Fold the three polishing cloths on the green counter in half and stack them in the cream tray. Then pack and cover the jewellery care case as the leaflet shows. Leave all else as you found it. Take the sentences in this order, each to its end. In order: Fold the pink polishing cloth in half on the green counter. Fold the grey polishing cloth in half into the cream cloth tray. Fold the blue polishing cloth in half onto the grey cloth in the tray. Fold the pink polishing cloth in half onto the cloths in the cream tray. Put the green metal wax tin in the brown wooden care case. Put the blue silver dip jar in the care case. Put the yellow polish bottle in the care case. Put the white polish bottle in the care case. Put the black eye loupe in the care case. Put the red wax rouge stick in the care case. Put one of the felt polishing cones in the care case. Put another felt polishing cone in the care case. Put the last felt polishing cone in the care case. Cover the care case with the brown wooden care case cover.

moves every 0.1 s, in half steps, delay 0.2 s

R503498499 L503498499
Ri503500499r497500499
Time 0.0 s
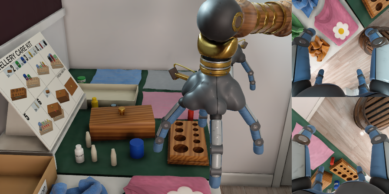C526 R575628538500600500495500400195t500390679i609500679m500609679r391500679e662561596 L534601399500600500505500600195t500610679i610500679m500390679r390500679e613540466

Ri513500494r487500494
Ri523500489r477500489
Ri526500486r474500486
Ri522500486r478500486
Ri515500488r485500488
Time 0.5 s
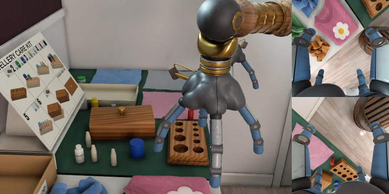C526 R576627538500600500495500400195t500390679i626500672m500609679r374500672e662561596 L534601399500600500505500600195t500610679i610500679m500390679r390500679e613540466

hold
Ri505500496r495500496
hold
Li503500499r497500499
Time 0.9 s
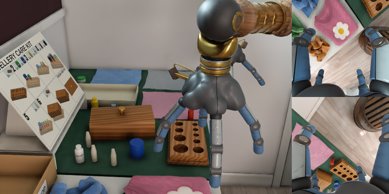C526 R576627538500600500495500400195t500390679i644500659m500609679r356500659e662561596 L534601399500600500505500600195t500610679i610500679m500390679r390500679e613540466

Li513500495r487500495
Li523500489r477500489
Li529500483r471500483
Li523500484r477500484
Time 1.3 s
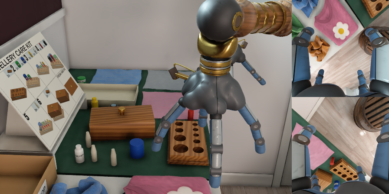C526 R576627538500600500495500400195t500390679i646500657m500609679r354500657e662561596 L534601399500600500505500600195t500610679i617500676m500390679r383500676e613540466

hold
Li507500494r493500494
hold
hold
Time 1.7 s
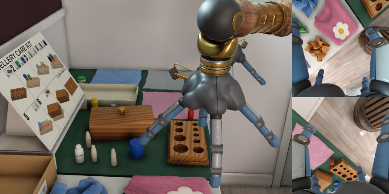C526 R576627538500600500495500400195t500390679i646500658m500609679r354500658e662561596 L534601399500600500505500600195t500610679i643500660m500390679r357500660e613540466

L502500496
hold
L502498496497502501500
L500496496497504501500
L500496496496506500500
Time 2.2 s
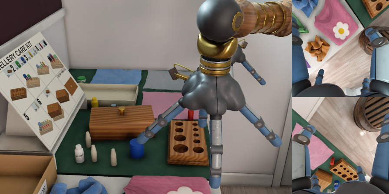C526 R576627538500600500495500400195t500390679i646500658m500609679r354500658e662561596 L534601398500600500505500600195t500610679i646500657m500390679r354500657e613540466

L501496494494508499500
L501496494494510499500e506512489
L499494493491512500500
L498494490491512500500
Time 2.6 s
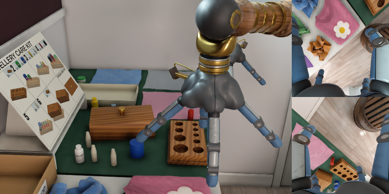C526 R576627538500600500495500400195t500390679i646500658m500609679r354500658e662561596 L533601398500600496509504599195t500610679i646500657m500390679r354500657e614540465

L497492492489514499500
L497494492488516498500e513518489
L496492495487518500500
L497492494487520500500e515520488
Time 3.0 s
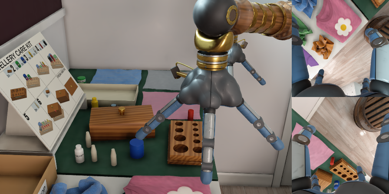C526 R576627538500600500495500400195t500390679i646500658m500609679r354500658e662561596 L532600396500600490517510598195t500610679i646500657m500390679r354500657e616543464

L496492495485522499500e516522486
L496492498484524496500e517522484
L495492502482526495500e518522487
L495492504481526497500e521522486
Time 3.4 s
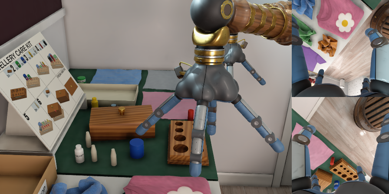C526 R576627538500600500495500400195t500390679i646500658m500609679r354500658e662561596 L531598395499598478534521592195t500610679i646500657m500390679r354500657e620549462

L495494509482528495500e523524485
L494494511480530494500e523524482
L495496513479532493500e525526482
L496496516479532493500e527524482
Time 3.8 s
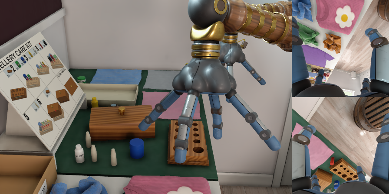C526 R575627538500600500495500400195t500390679i646500658m500609679r354500658e662561596 L529596396497594465553531579195t500610679i646500657m500390679r354500657e626554459

L499498520480532492500e528524481
L498498521480534492500e527524478
L498498521480532492500e525522477
L497498519480530494500e522520475
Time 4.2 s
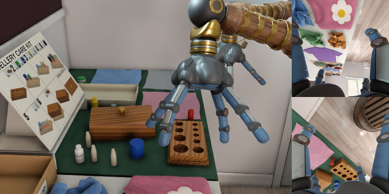C526 R576627538500600500495500400195t500390679i646500658m500609679r354500658e662561596 L528595399491587451572539557195t500610679i646500657m500390679r354500657e633560455

L496496516482526495500e518518473
L494492511486522497500e510514472
L493488505488520498500e507512470
L492486498491516500500e503510468
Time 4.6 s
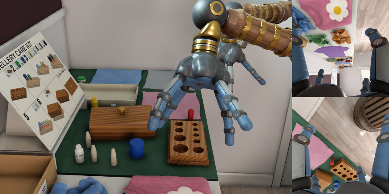C526 R576628538500600500495500400195t500390679i646500658m500609679r354500658e662561596 L526595404484579441585542532195t500610679i646500657m500390679r354500657e639566449

L491484491493512501500e499506468
L491482486495510502500e496504469
L491482486496508503500e495504470
L494484486498508504500e497504471
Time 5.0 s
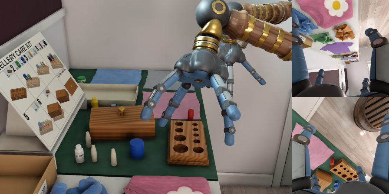C526 R576627538500600500495500400195t500390679i646500658m500609679r354500658e662561596 L524592404477575437589543518195t500610679i646500657m500390679r354500657e641568442

L497486485498508504500e498504470
L498486486496506503500e498502470
L499488488496506503500e498502470
L500492491497508501500e499504470
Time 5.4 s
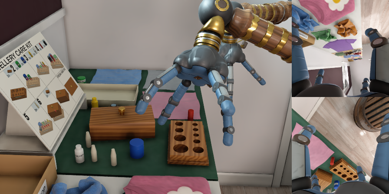C526 R575627538500600500495500400195t500390679i646500658m500609679r354500658e662561596 L522588401472572437589545511195t500610679i646500657m500390679r354500657e641569435

L502496492498508499500e501504471
L501494494499508502500e501502471
L501494498499508502500e501502471
L501492503500510500500e499502472
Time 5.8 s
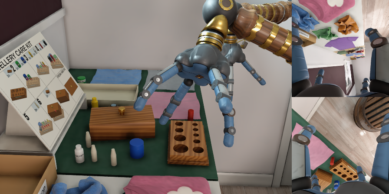C526 R576628538500600500495500400195t500390679i646500658m500609679r354500658e662561596 L521587400468571437589545506195t500610679i646500657m500390679r354500657e642571429

L498490508502512501500e496500473
L494484512504512502500e493496474
L491478518505512503500e489494474
L486472522507514504500e485494472
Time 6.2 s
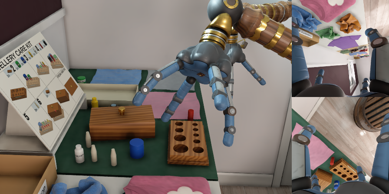C526 R576627538500600500495500400195t500390679i646500658m500609679r354500658e662561596 L520585401463570440589546499195t500610679i646500657m500390679r354500657e643571422

L484466528507516504500e483492468
L484462530507518504500e479488467
L486460531509518505500e481488463
L488462532507520504500e482488461
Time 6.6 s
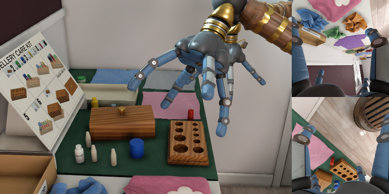C526 R576628538500600500495500400195t500390679i646500658m500609679r354500658e662561596 L517579406455572447587548491195t500610679i646500657m500390679r354500657e640570416

L493464530505520503500e483486460
L498470530506520501500e484486458
L503476529505522498500e486486457
L509482530504522497500e489488456
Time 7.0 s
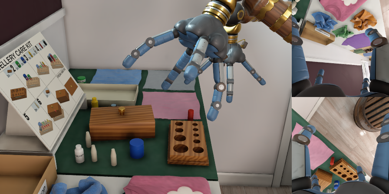C526 R576627538500600500495500400195t500390679i646500658m500609679r354500658e662561596 L514572413447573456584551482195t500610679i646500657m500390679r354500657e637568408

L515486528504520497500e492486455
L521492524503520495500e494486454
L525496522501520494500e497486453
L527504521502520492500e499488454
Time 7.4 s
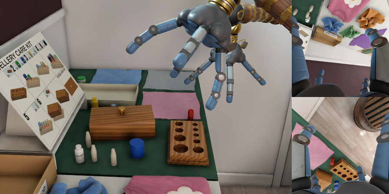C526 R576627538500600500495500400195t500390679i646500658m500609679r354500658e662561596 L515568421441574468581550469195t500610679i646500657m500390679r354500657e636566399

L533510519500520491500e501486454
L538516517501520489500e504486453
L542520515500518487500e506486454
L546522510500518487500e507486456
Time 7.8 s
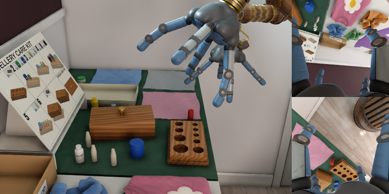C526 R576627538500600500495500400195t500390679i646500658m500609679r354500658e662561596 L521568426441577477577546457195t500610679i646500657m500390679r354500657e637563389

L551526510500518487500e510488455
L554530508499516484500e510488458
L556532504499516484500e511486461
L558532505499516484500e514486460
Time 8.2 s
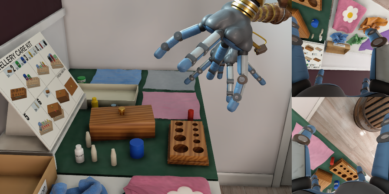C526 R576628538500600500495500400195t500390679i646500658m500609679r354500658e662561596 L531574430445582485574539446195t500610679i646500657m500390679r354500657e640561379

L562534503500514482500e515488463
L564534502500514482500e516488465
L564534499500514482500e517488468
L566534498500512482500e517490471
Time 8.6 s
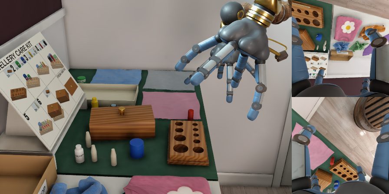C526 R576627538500600500495500400195t500390679i646500658m500609679r354500658e662561596 L544582431454588490571530437195t500610679i646500657m500390679r354500657e645559370

L566534498500510482500e516490472
L566532498500510482500e516490474
L565528495500510482500e516490477
L565528495500510482500e517492480
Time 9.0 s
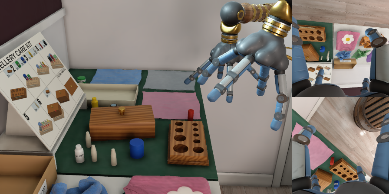C526 R576627538500600500495500400195t500390679i646500658m500609679r354500658e662561596 L557589431463593493569523431195t500610679i646500657m500390679r354500657e651557363

L563526496500510482500e518492482
L561524495502508483500e517494484
L560522497501506485500e517494484
L558518496501506485500e515494485
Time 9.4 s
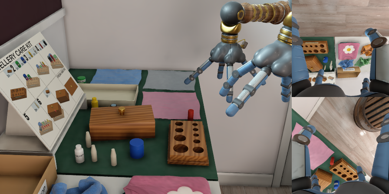C526 R576627538500600500495500400195t500390679i646500658m500609679r354500658e662561596 L571596431474596496565514425195t500610679i646500657m500390679r354500657e656555357

L554516496501506485500
L551516497500506487500
L548514498502504488500
L544512498501504489500
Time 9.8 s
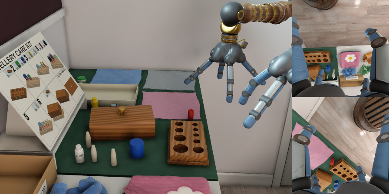C526 R576627538500600500495500400195t500390679i646500658m500609679r354500658e662561596 L586602430486599498562507422195t500610679i646500657m500390679r354500657e661554353

L539508498501504489500
L535508498500504491500
L530506498502502492500
L528506499501502494500
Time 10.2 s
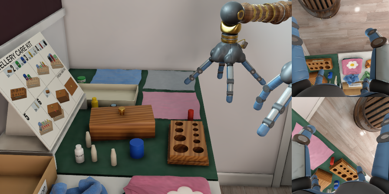C526 R576627538500600500495500400195t500390679i646500658m500609679r354500658e662561596 L596605430494600499560503420195t500610679i646500657m500390679r354500657e665554351

L522504500500502496500
L516502499500502496500
L512500499
L506500501
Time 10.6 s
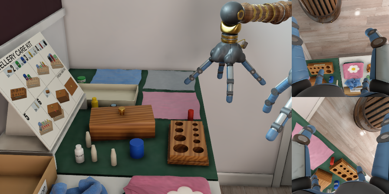C526 R576627538500600500495500400195t500390679i646500658m500609679r354500658e662561596 L601606429498600500558501419195t500610679i646500657m500390679r354500657e668553350

hold
hold
hold
hold
hold
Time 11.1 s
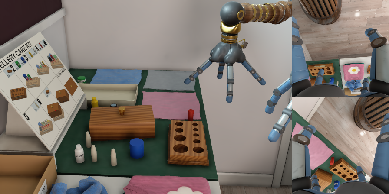C526 R576627538500600500495500400195t500390679i646500658m500609679r354500658e662561596 L603606429500600500558500418195t500610679i646500657m500390679r354500657e668553350

L504498500
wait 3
R507498495500498500500t500505500m500496500 Lt500495500m500505500
R513496489t500510500m500490500 Lt500490500m500510500
R522492480500494500500t500512500m500489500 Lt500488500m500512500
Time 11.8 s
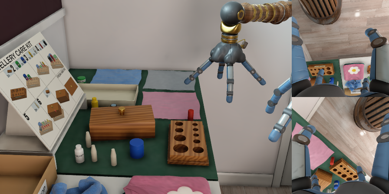C526 R576627538500600500495500400195t500390679i646500658m500609679r354500658e662561596 L603606429500600500558500418195t500610679i646500657m500390679r354500657e668553349

R530488473500492500500t500510500m500489500 Lt500490500m500511500
R538488466500490500500t500507500m500489500 Lt500493500m500511500
R542486458500488500500t500505500m500489500 Lt500495500m500511500
R543486457500488500500t500505500m500489500 Lt500495500m500511500
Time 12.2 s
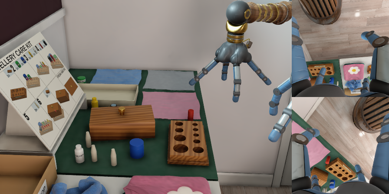C526 R580626533500600500500500400172t500404679i646500658m500596679r354500658e663562596 L603606429500600500558500418171t500596679i646500657m500405679r354500657e668553349

R544486458500488500500t500506500m500489500 Lt500494500m500511500
R544486458500488500500t500507500m500489500 Lt500493500m500511500
R543486459500488500500t500508500m500489500 Lt500492500m500511500
R542486458499486497500t500508500m500489500 Lt500492500m500512500
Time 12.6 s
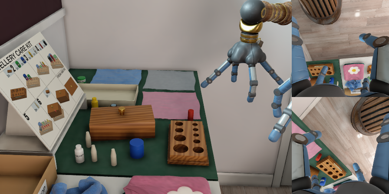C526 R590623523499600500510500400151t500411679i646500658m500582679r354500658e665562595 L603606429500600500558500418151t500589679i646500657m500418679r354500657e668553349

R543486457499486497500t500508500m500489500 Lt500492500m500512500
R544486458500488500500t500508500m500488500 Lt500492500m500512500
R544486458500488500500t500508500m500488500e500508487 Lt500492500m500512500
R543486459498488499500t500508500m500488500 Lt500492500m500512500
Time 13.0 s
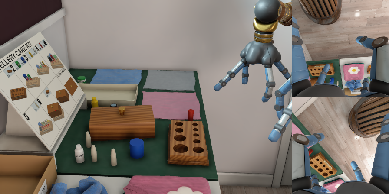C526 R598620515500600500519500402131t500420679i646500658m500571679r354500658e664563594 L603606429500600500558500418130t500580679i646500657m500430679r354500657e668553349

R543486459498488499500t500509500m500487500 Lt500491500m500512500
R543486459500488500500t500511500m500487500 Lt500489500m500513500
R544486458501488498500t500512500m500487500e474498489 Lt500488500m500513500
R543486459501488498500t500512500m500487500e452482502 Lt500488500m500513500
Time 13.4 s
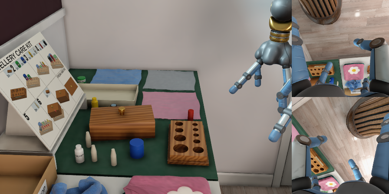C526 R607617506499600500527500404106t500431679i646500658m500557679r354500658e664564592 L603606429500600500558500418105t500569679i646500657m500444679r354500657e668553349

R542486458500488500500t500513500m500487500e435470509 Lt500487500m500513500
R542486458498488499500t500513499m500487499e427466505 Lt500487500m500513500
R544484458498488499500t500513499m500493499e438476493 L504498502t500487500m500506500
R543484459498488499500t500513500m500495500e442478486 Lt500487499m500505499
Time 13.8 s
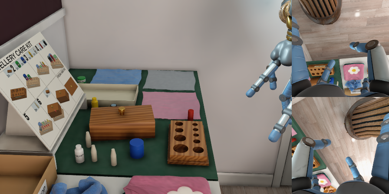C526 R617614495499600501537501407071t500448679i646500658m500539680r354500658e654561591 L603606429500600500558500418071t500552679i646500657m500461679r354500657e668553350

R543486459498488499500t500511500e447482480 Lt500487499
R543486459498486499500t500505500m500499500e441478474 Lt500497498i499500501m500508497r501500501
R544486458498486499500t500507497i498500501m500486495r502500501e444482469 Lt500489495i496500504m500521491r504500503
R543486459498488499500t500502500i500500499m500499499r500500499e443478462 Lt500497501i499500500m500500501r501500500
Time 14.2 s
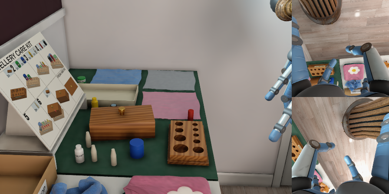C526 R627611486499600500546500411050t500463679i646500658m500533679r354500658e641556588 L603606429500600500558500418048t500536678i646500657m500468679r354500657e668553349

R543486459500488500500t500503499i500500499m500495498r500500499e450482458 Lt500500502i501500499m500494503r499500499
R539486464500488500500t500512495i496500503m500485492r504500503e454482458 Lt500501503
R533488470498490499500t500502501i501500500m500504502r499500500e456482464 Li503500497
R524492479498494499500t500503499i500500501m500496498r500500501e470488475 Li504500496
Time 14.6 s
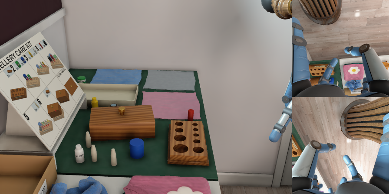C526 R635608478499600500553501415042t500467678i645500658m500528677r355500658e629552580 L603606429500600500558500418039t500532678i642500661m500474677r356500659e668553349

R515496488t500494504i503500498m500512506r497500498
R506498497498498499500t500497502
R504498502m500508503
R503498504500500500500
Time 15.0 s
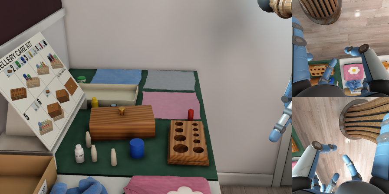C526 R640607472500600500557500418037t500470678i646500658m500526677r354500658e622550573 L603606429500600500558500418043t500532679i643500661m500469679r354500657e668553349

hold
hold
B503501496
B508503490
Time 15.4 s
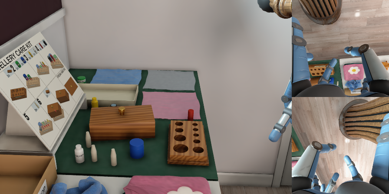C526 R640606472500600500558500418044t500468679i646500658m500532679r354500658e623550573 L603606429500600500558500418043t500532679i643500661m500469679r354500657e668553350

B514505483
B520506477
B526508470
B531510463
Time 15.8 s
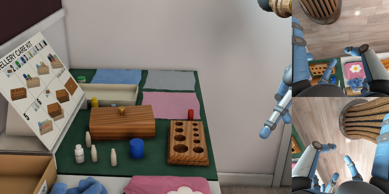C526 R636606473500600500555500416044t500468679i646500658m500532679r354500658e622550575 L598606432499600500555500416043t500532679i643500661m500469679r354500657e661553350

B535511458
B539512453
B543513448
B546514444
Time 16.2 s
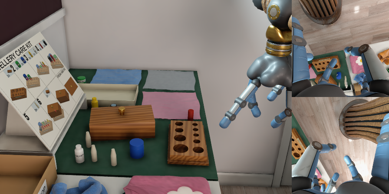C526 R621606479500600500544500410044t500468679i646500658m500532679r354500658e619550581 L578606442500600500545500411043t500532679i643500661m500469679r354500657e634553353

R501500503 B549514441
B552514438
B554515436
B554516435
